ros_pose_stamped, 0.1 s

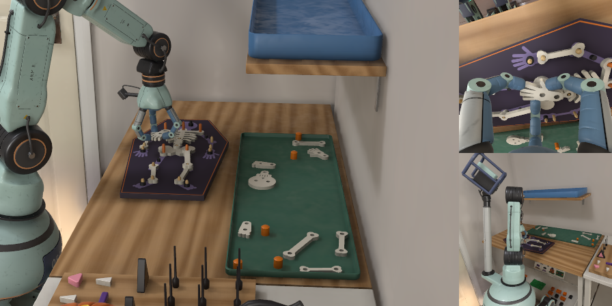R 278 209 57, 1 0 -100, 69 72 1, 35, tips 0 -26 132, 22 13 132, -22 12 132. Base. Camera 565 -1535 745, -5 92 -38, 100 5 1
pose: {position: {x: 0.2779, y: 0.2094, z: 0.0568}, orientation: {x: 0.372, y: 0.928, z: 0.002, w: 0.005}}
gripper: {position: 0.0352}
thumb: {thumb_x: 0.0000, thumb_y: -0.0261, thumb_z: 0.1322}
index: {index_x: 0.0222, index_y: 0.0128, index_z: 0.1322}
middle: {middle_x: -0.0217, middle_y: 0.0123, middle_z: 0.1323}
base: {forward: 0.0000, left: 0.0000, turn_left: 0.000}

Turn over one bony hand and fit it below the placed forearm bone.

pose: {position: {x: 0.2521, y: 0.2020, z: 0.0538}, orientation: {x: 0.260, y: 0.966, z: 0.001, w: 0.001}}
gripper: {position: 0.0320}
thumb: {thumb_x: 0.0000, thumb_y: -0.0259, thumb_z: 0.1323}
index: {index_x: 0.0210, index_y: 0.0122, index_z: 0.1314}
middle: {middle_x: -0.0197, middle_y: 0.0104, middle_z: 0.1313}
base: {forward: -0.0001, left: 0.0002, turn_left: 0.000}
